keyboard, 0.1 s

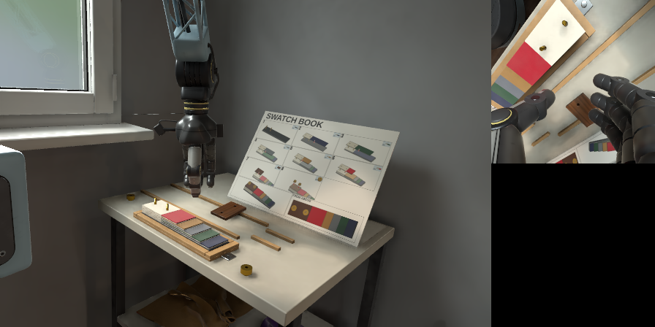R -100 266 831, 6 100 -1, -3 1 100, 52, tips 0 -39 176, 30 37 178, 0 36 178, -30 37 178. Camera 1158, 2 24 97, 100 -9 0

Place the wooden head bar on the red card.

> d8 f2 w4 q5 x1
